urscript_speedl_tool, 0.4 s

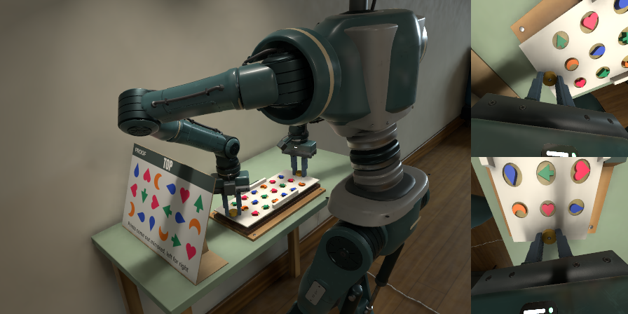R 174 574 1141, 1 100 1, -81 0 58, 25. L -61 570 915, 0 100 -1, 100 0 0, 25. Base. Camera 628, -4 40 92, 100 9 0

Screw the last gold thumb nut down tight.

speedl(in_tool([-0.002, 0.000, 0.000, 0.00, 0.01, 0.29]), a=5) # right
rq_move(162) # right
speedl(in_tool([-0.001, -0.001, 0.001, 0.00, 0.00, 0.21]), a=5) # left
rq_move(173) # left
set_base([0.000, 0.000, 0.000])
